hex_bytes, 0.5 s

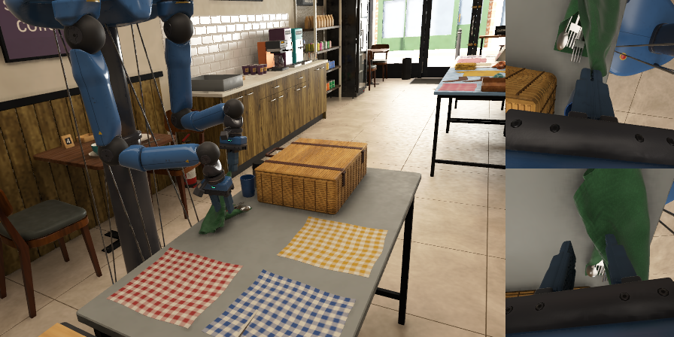R -144 583 1218, 12 97 21, -91 2 42, 40. L -113 500 1383, -10 98 -18, -87 1 49, 2. Base. Camera 1451, -3 34 94, 100 7 0

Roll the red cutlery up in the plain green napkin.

84381295B8017DC904924800800800800800800FFF800800800
